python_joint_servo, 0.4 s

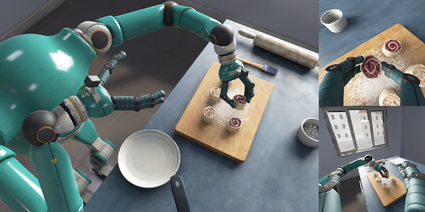R joints 90 26 -8 134 62 -78 123, 387 77 348, 32 94 -7, 94 -33 -9, 126, tips 0 -75 146, 12 74 147, -12 74 147. L joints 53 80 -8 103 -98 71 -93, 594 356 68, 57 -26 -78, -52 -85 -10, 35, tips 0 26 145, 12 -25 146, -12 -27 146. Torso joints 400. Camera 643 -237 827, -30 47 -83, 85 53 0
right.servo_j([1.577, 0.447, -0.137, 2.330, 1.081, -1.363, 2.153])
right.gripper.move(0.126)
right.move_thumb(0.000, -0.075, 0.146)
right.move_index(0.012, 0.074, 0.147)
right.move_middle(-0.012, 0.074, 0.147)
left.servo_j([0.919, 1.404, -0.135, 1.801, -1.710, 1.245, -1.632])
left.gripper.move(0.035)
left.move_thumb(0.000, 0.026, 0.145)
left.move_index(0.012, -0.025, 0.146)
left.move_middle(-0.012, -0.027, 0.146)
torso.move(0.400)

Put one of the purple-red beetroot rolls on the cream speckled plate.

left.servo_j([1.028, 1.401, -0.179, 1.998, -1.721, 1.325, -1.436])
left.gripper.move(0.018)
left.move_thumb(0.000, 0.021, 0.144)
left.move_index(0.012, -0.021, 0.145)
left.move_middle(-0.012, -0.021, 0.145)
